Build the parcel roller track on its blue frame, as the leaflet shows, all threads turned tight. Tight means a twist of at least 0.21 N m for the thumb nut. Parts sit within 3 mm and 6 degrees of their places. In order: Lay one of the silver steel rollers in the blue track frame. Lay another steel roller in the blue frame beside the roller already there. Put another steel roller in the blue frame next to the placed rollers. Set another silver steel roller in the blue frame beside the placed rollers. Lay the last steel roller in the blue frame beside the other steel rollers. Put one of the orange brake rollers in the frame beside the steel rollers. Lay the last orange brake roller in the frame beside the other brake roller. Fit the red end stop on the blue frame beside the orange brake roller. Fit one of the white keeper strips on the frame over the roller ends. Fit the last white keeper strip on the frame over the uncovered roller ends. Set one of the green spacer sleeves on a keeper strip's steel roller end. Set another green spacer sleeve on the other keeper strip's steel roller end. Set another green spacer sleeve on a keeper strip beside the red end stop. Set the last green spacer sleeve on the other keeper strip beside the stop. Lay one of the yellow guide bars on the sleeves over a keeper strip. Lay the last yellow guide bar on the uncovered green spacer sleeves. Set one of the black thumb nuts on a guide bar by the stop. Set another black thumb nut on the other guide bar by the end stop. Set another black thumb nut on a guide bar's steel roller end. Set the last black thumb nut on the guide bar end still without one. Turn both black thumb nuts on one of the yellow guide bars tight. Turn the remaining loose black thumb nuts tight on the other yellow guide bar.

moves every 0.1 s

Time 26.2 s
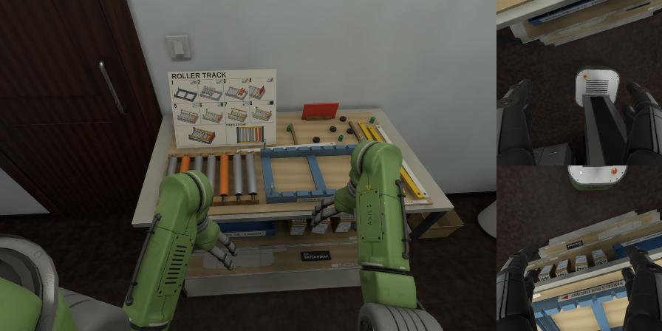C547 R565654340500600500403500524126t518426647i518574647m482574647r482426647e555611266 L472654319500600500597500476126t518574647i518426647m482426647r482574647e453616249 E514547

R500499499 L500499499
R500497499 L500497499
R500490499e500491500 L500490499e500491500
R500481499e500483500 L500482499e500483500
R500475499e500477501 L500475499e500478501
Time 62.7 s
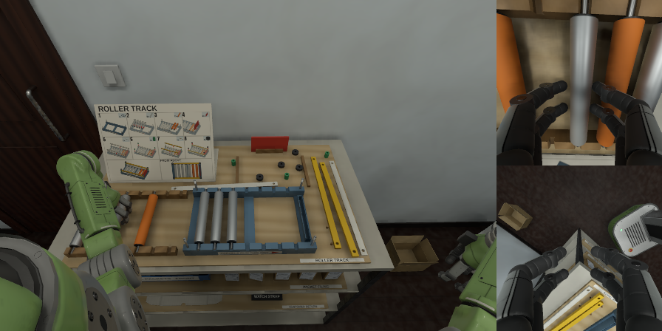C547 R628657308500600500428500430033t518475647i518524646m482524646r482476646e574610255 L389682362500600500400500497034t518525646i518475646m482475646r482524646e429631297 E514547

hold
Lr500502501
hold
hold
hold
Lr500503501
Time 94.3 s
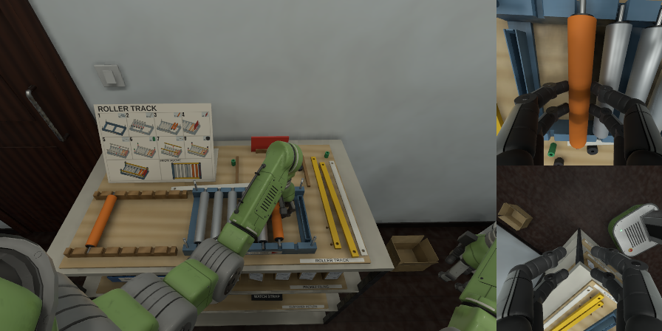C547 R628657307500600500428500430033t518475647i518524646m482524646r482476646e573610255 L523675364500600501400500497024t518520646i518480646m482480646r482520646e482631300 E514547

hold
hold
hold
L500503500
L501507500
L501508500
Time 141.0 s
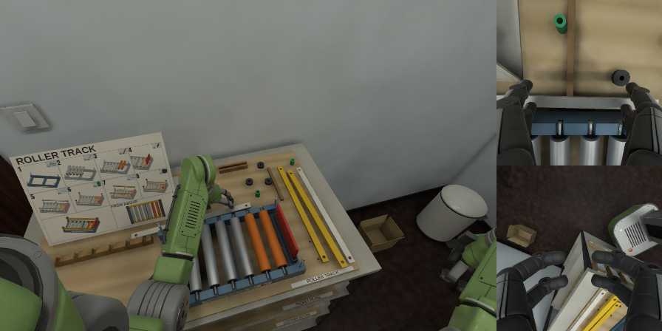C547 R628657308500600500428500430032t518476631i518524630m482524630r482477630e574610255 L467680370498598522596496527126t518574646i518426646m482426647r482573647e458631281 E514547

L499508499
L499504499
hold
hold
hold
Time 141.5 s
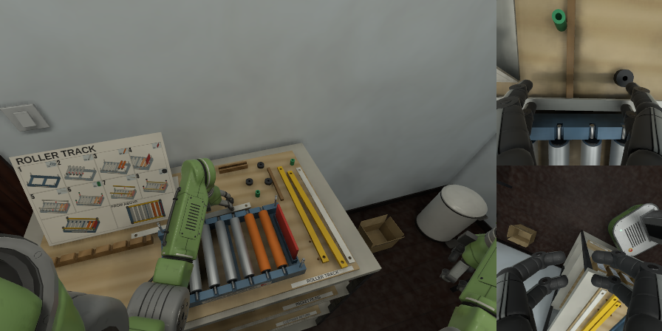C547 R628657308500600500428500430032t518476631i518524630m482524630r482477630e574610255 L467681370498598522596495527126t518574646i518426646m482426647r482573647e458632280 E514547

hold
L499500499
L499502499
L499503499
L500503500
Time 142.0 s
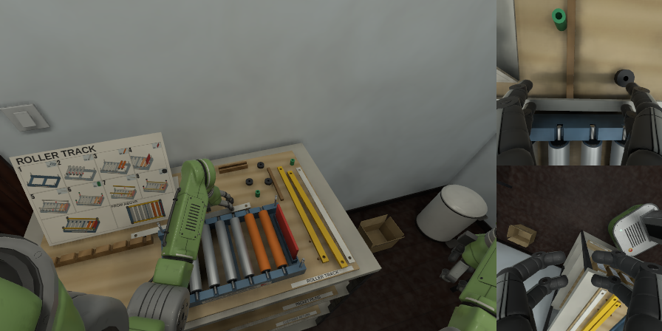C547 R628657308500600500428500430032t518476631i518524630m482524630r482477630e573610255 L467682370498598522596495527126t518574646i518426646m482426646r482574647e458632281 E514547

R499499499 L500504499
L499503499
hold
hold
Lm500502501r500501500
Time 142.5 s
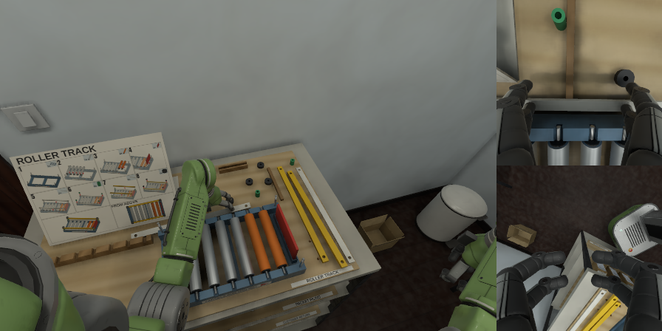C547 R628657308500600500428500430032t518476631i518524630m482524630r482477630e573610256 L467682370498598522596496527126t518574646i518426646m482425646r482574647e458632281 E514547

hold
L499503499
L499503501500499499500m500502501
L498503504500498499500
L498503507500497500500m500503501r500501499
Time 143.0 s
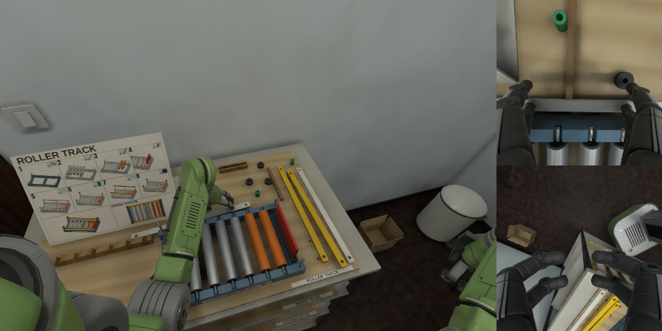C547 R628657308500600500428500430032t518476631i518524630m482524630r482477630e573610256 L466682372498598521595495530126t518574646i518426646m482425646r482574647e458632282 E514547

L498504508500497500500
L498503508500497499500
L497503507500496499500m500505502
L498503507501496500500
L499503507501496500500r500499501
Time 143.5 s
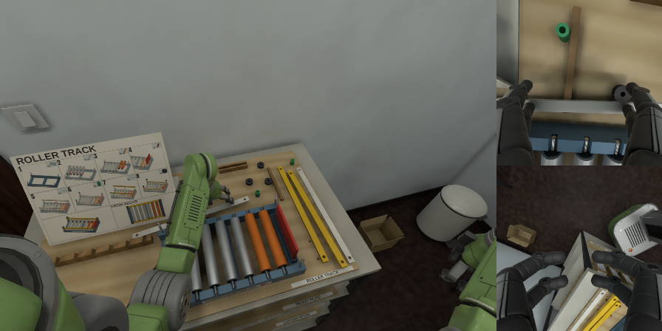C547 R628657308500600500428500430032t518476631i518524630m482524630r482477630e573610255 L466682375497598521593495535126t518574646i518426646m482424646r482575646e458631286 E514547

L500503507500497499500m500506502r500498501
L501503508500497499500
L503503509501497500500m500507503
L505503509501496500500r500498501
L506503508500497499500m500508503
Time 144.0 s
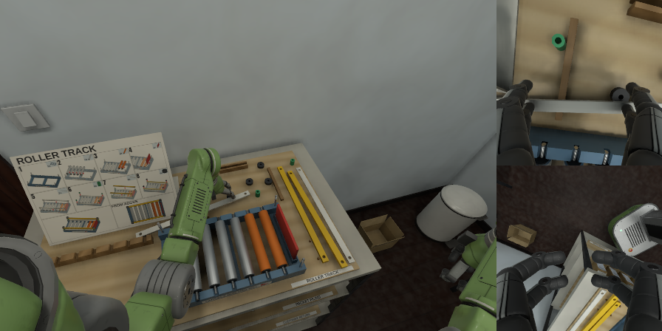C547 R628657308500600500428500430032t518476631i518524630m482524630r482477630e574610256 L467682380495598521591495542126t518574646i518426646m482423646r482575646e459630291 E514547

L507503507500498499500r500498501
L507503506500498499500m500509503r500498501
L508503506501498500500m500510504
L506503504
L503503501m500511504
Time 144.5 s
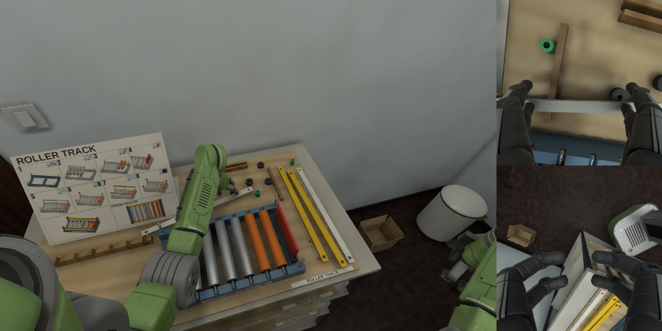C547 R628657308500600500428500430032t518476631i518524630m482524630r482477630e574610255 L471682384494598521589496544126t518574646i518426646m482423646r482574647e461629295 E514547

L501503499500500499500
Lm500512504
hold
Lm500512504
L500497499
L500493499
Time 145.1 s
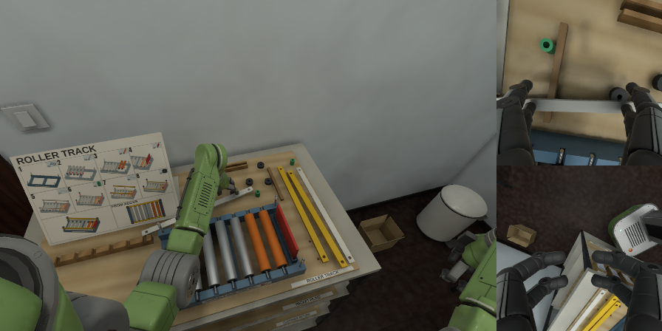C547 R628657308500600500428500430032t518476631i518524630m482524630r482477630e574610255 L471681383495598520589496545126t518574646i518426646m482428647r482574647e461628295 E514547

L500490499m500508503r500499500
L499489499m500496499r500501499
L499490499m500492497
Lm500492497
Lm500495498
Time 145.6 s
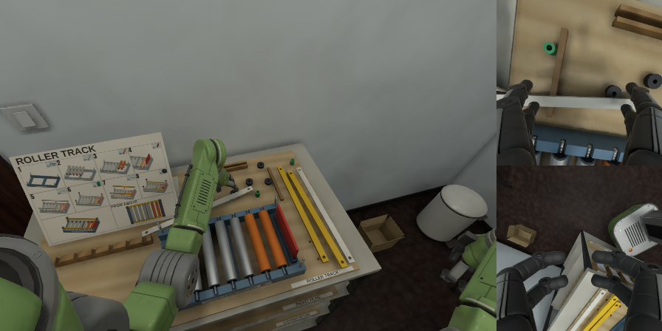C547 R628657307500600500428500430032t518476631i518524630m482524630r482477630e573610255 L471677383495598521589495545126t518574646i518426646m482429647r482574646e461627295 E514547

Lm500497499
hold
L501499499499494499500t500493500i500506500m500505500r500493500
L503497499498483498500t500488500i500512500m500511500r500488500
L504494499497472497500t500488500i500512500m500512500r500488500
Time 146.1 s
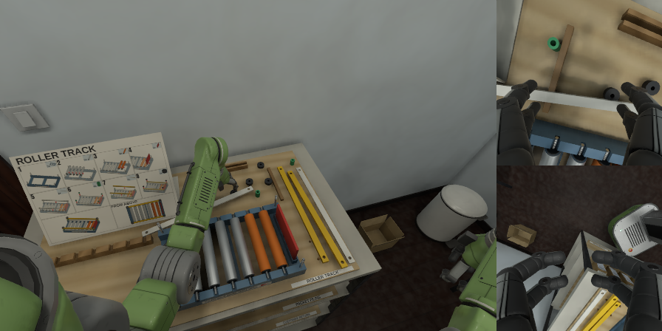C547 R628657307500600500428500430032t518476631i518524630m482524630r482477630e573610255 L472676383494598518581494559113t518565647i518435647m482435647r482565647e462627296 E514547

L506492499495463496500t500491500i500511500m500511500r500488500
L507492499494458495500t500494500i500512500m500511500r500488500
L507493499494456495500t500496500i500512500m500511500r500488500
L506495498495456494500t500495500i500512500m500511500r500488500
L506497498497455493500t500494500i500512496m500511498r500488495
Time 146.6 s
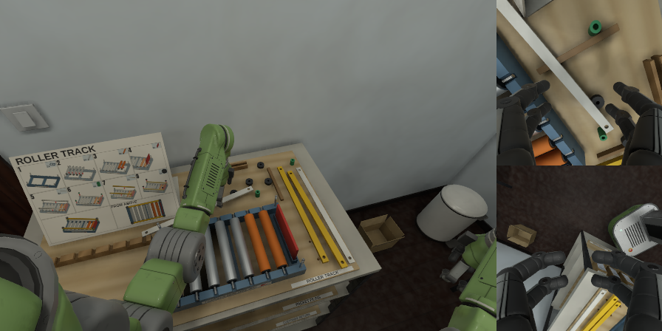C547 R628657307500600500428500430032t518476631i518524630m482524630r482477630e573610255 L475673382496600504516497599086t518555647i518452647m482451647r482547646e464623304 E514547

L505499498499457493500t500492500i500512492m500511494r500488491
L505499498499461493500t500491500i500513486m500512488r500487485
L504502497499468494500t500491497i500511487m500512486r500489488
L503504498500476496500t500491494i500510492m500511490r500489493
L502505499500486497500t500491490i500509497m500510495r500497498
